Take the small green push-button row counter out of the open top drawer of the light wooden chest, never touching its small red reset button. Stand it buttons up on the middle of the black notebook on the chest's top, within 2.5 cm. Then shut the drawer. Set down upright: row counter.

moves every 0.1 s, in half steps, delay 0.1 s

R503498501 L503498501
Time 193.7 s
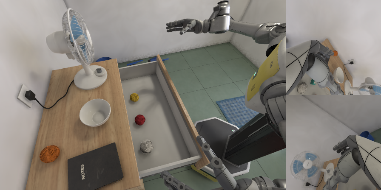C553 R538598431411501455456521588104t509490633i525612635m507613635r489613631e632629497 L521592269438505578572465559103t509510633i525388635m506387635r489387631e630638218

hold
Lr499511501
Lr499545493
Li501500500r500564468
Lr501555443
L504498500r502526449
hold
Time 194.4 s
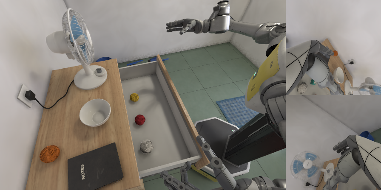C553 R538598430411501455456521588104t509490633i525612635m507613635r489613631e632629497 L521592269438505578572465559103t509510633i526388635m506387635r489456588e630638218

hold
L503500503498500501500t500498501i500501500r500499497
L498510512489506505500t501494501i500504501m500504500
L494526522477514507500t501491501i500508501m500507500
L489544535462522512500t502490500i500510500m500510500
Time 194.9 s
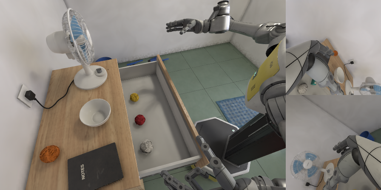C553 R538598431411501455456521588104t509490633i525612635m507613635r489613631e632629497 L520594271440508580575469559101t509507634i526390635m506389635r489456571e629639218

L486558543451526517500t501493500i500511500m500511500
L484564550444530517500i500509499m500511500
L485566552444530517500t500498499i500509500m500511500
R504498500 L485566552442530518500t501494500i500504500m500505500
L485566552442532518500t501496500i500504500m500504500
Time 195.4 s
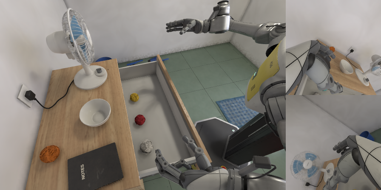C553 R538598430411501455456521588104t509490633i525612635m507613635r489613631e632629497 L517611283457538582590505544075t511497634i526406635m506406635r489456571e623645220

L483564553442532518500
L483566553444532517500t500497500e460482493
L482566555444532517500t501496500e456470488
L482568555442532518500e448468489
L481568553442532518500t500497500i500502500m500503500
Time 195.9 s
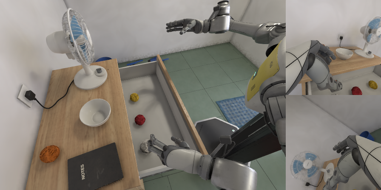C553 R538598430411501455457521588104t509490633i525612635m507613635r489613631e632629497 L512629294470568567594532511067t512492634i526409635m506408635r489456571e615642218

L481568553442532518500t500500499i500499500m501500500
L481568553444532517500t500499500i500499500
L481566553444532517500i500499500m500499500
L479568554442532518500
L478570557442532518500e399426512
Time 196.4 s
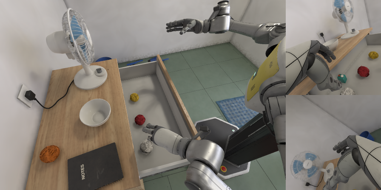C553 R538598430410501455457521588104t509490633i525612635m507613635r489613631e632629497 L507648307472590534585540465064t512489634i526409635m507409635r489456571e598631217

L478572557444532517500e386386522
L481574553445532514500e377374537
L481566547450530515500e383396552
L479554537457524516500e401448555
L472548531459520517500e422518546
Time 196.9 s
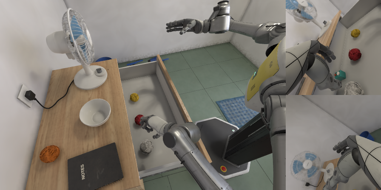C553 R538598431410501456457521588104t509490633i525612635m507613635r489613631e632628497 L500668319463593497564523426064t512489634i526409635m507409635r489456571e569607225

L460548534455520523500e430578549
L451546538453520527500e426578557
L450538530463514524500e436546555
L457526516475508519500e456520540
L478512505489504511500
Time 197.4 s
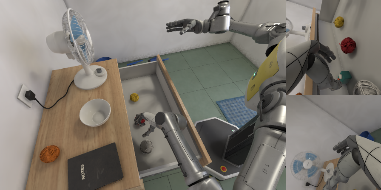C553 R538598430410501455457521588104t509490633i525612635m507613635r489613631e632628497 L487681326442576470547501412064t512489634i526409635m507409635r489456571e549618239

hold
L503496501
hold
L497502499t500498500i500503500m500502500
L485516491t501495500i500505500m500505500e494492502
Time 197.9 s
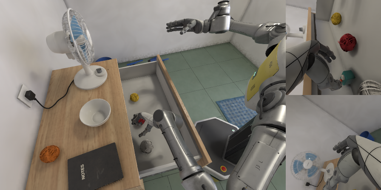C553 R538598430411501455456521588104t509490633i525612635m507613635r489613631e632628497 L485682327439573469546500411064t512489634i526409635m507409635r489456571e549619240

L471534482501502497500i500505500e492488506
L456550473t501496500i500505500m500505500
L451558471i500501500m500501500
L459550476t500491499i500505500m500504499r500500499
L470538485t500499500i500501500m500501500r500501500
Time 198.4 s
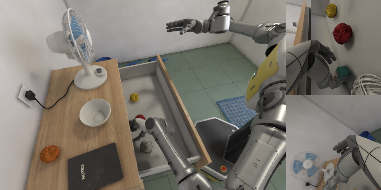C553 R538598430411501455456521588104t509490633i525612635m507613635r489613631e632628497 L475694321440574469545500411052t513484634i526415635m507415635r489456571e548621241

L481526491t500497500i500502500m500503500e491510510
L486518493t499503500i500499500m500500501r500500501e488498512
L493506494
L499500498m500499500
hold
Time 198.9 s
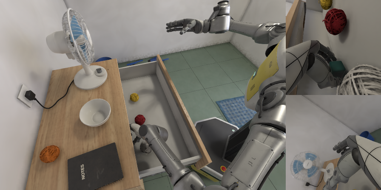C553 R538598431411501455456521588104t509490633i525612635m507613635r489613631e632628497 L470699319440574470545500411049t513482634i526416635m506417636r489456571e546621243

hold
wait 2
L504496500
L505496502
hold
L503496501
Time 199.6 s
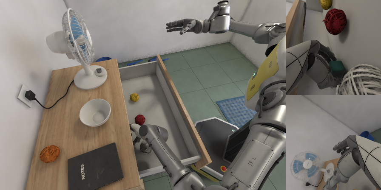C553 R538598430411501455456521588104t509490633i525612635m507613635r489613631e632628497 L470699319440574470545500411050t513482634i526416635m506416635r489456571e546621242

hold
Lt500499500i500501500m500501500
Lt501496500i500504500m500504500
Lt501495500i500505500m500505500
Li500505500m500505500
Lt501496500i500505500m500505500
Li500505500m500505500
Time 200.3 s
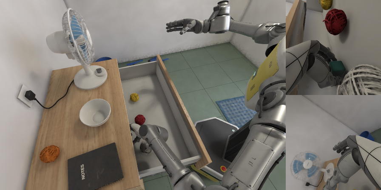C553 R538598430411501455456521588104t509490633i525612635m507613635r489613631e632628497 L470699319440574470545500411040t514478634i526422635m506422635r489456571e546621242

Lt500497500i500505500m500505500
Lt500497500i500505500m500505500
Lt500501500i500500499m500505500
Lt500497499i500502499m500501499
Lt501491498i499504499m500503498r500500497
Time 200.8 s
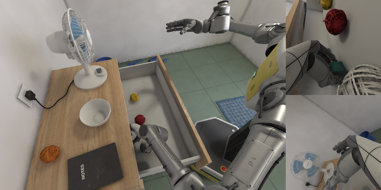C553 R538598430411501455456521588104t509490633i525612635m507613635r489613631e632628497 L470699319440574470545500411034t514477634i526426635m506427636r489456571e546621242

Lt501484497i499507499m500505498
Lt501485497m500506498r500500497
L508490503t501486497r500500497
L516478506t501487498i499507499r500500497
L531462513497502503500t501487498r500500497
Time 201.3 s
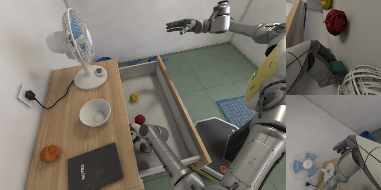C553 R538598430411501455456521588104t509490633i525612635m507613635r489613631e632628497 L471697320440574470545500411031t514475634i525427635m507427635r489456567e546620242

L550446520495506509500t501487497r500499497
L567432524492506512500t501487497r500499497
L577422522492506512500t501487497r500499497
L574414510493506509500t501487497i499508498r500499497
L563404495t501487497
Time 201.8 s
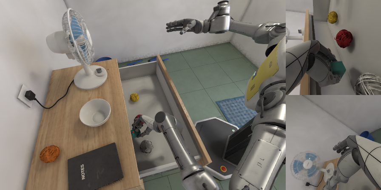C553 R538598430411501455456521587104t509490633i525612635m507613635r489613631e632628497 L485682324433568469541499409031t514475634i525427636m507427635r489455562e548613240

L547396478t501487497r500499498
L535394464500498496500t500487497r500499499
L517394452502498495500t500487497
L499396446504498494500t500487497
L472412438t500487497
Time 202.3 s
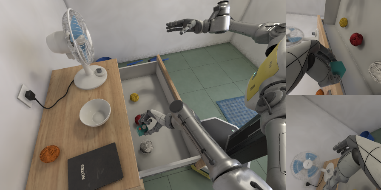C553 R538598430411501455456521587104t509490633i525612635m507613635r489613631e632629497 L494654314434569470541499409031t514475634i525427636m507427635r489454560e563572237

L443432433503496497500t500487497
L421454427503496497500t500487497
L411470427503496497500t500487497e502446540
L407482429503496497500t500487497e478440566
L407486433t500487497e458438591
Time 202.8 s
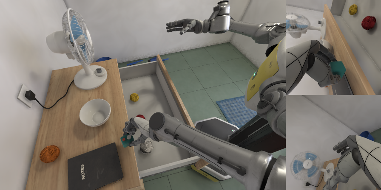C553 R538598430411501455456521588104t509490633i525612635m507613635r489613631e632628497 L474644296438572469543499410031t514475634i525427636m507427635r489454560e568552247

L408490437502498499500t500487497
L408496437503498497500t500487497
L413502437t500487497
L419506443502498499500t500487497e437526552
L439514454502498499500t500487497e451538523
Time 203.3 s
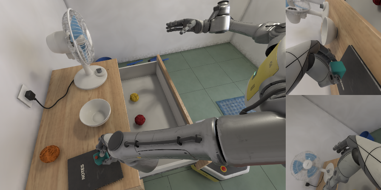C553 R538598431410501455457521588104t509490633i525612635m507613635r489613631e632628497 L453644282440574470544499410031t514475634i525427636m507427635r489454560e556545267

L463520468t500487497e464538507
L484516483t500487497
Lt500487497
Lt500487497
Lt500487497
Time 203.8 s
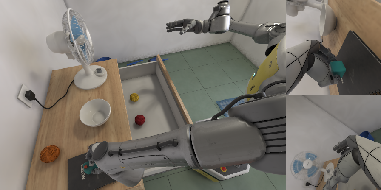C553 R538598430411501455456521588104t509490633i525612635m507613635r489613631e632628497 L445647276440574470545500411031t514475634i525427636m507427635r489454560e549552270

Lt500487497
L504500498t500487497
L504504498t500487498
L506506498t500487498
L507506497t500487498
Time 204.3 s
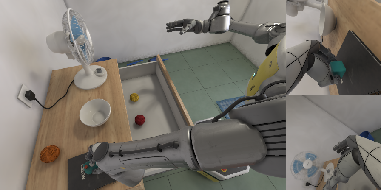C553 R538598430411501455456521588104t509490633i525612635m507613635r489613631e632628497 L445649276440574470545500411031t514475634i525427636m507427635r489454560e549553269

L506506498t500487497
L504508500t500487497
L503508501t500487497
L504508500t500487497
L503496501t500486497i500507498m500505499
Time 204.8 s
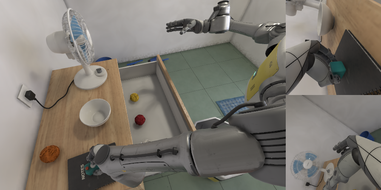C553 R538598430411501455456521588104t509490633i525612635m507613635r489613631e632628497 L445651276440574470545500411031t514475634i525427635m507427635r489454560e549554267

L504496500t500486497
Lt500486497
Lt500486497
Lt500486497
Lt500486497
Lt500487497
R508512499508496499500 Lt500494499i500503499m500502499
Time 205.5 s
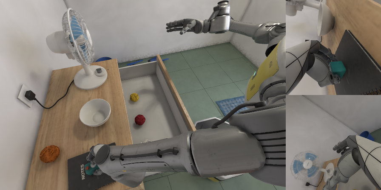C553 R538598430411501455456521588104t509490633i525612635m507613635r489613631e632628497 L445650276440574470545500411031t514475634i526427635m507427635r489454560e549554267

R515534494519492499500 Lt500501500i500499500m500500501
R526564489534486499500 Lm500499500
R533590486549480499500 Lt500501500
R541606483558474497500 Lt500501500i500499500m500499499
R542612480561474496500e579540512 Lt500501500i500498500m500498500
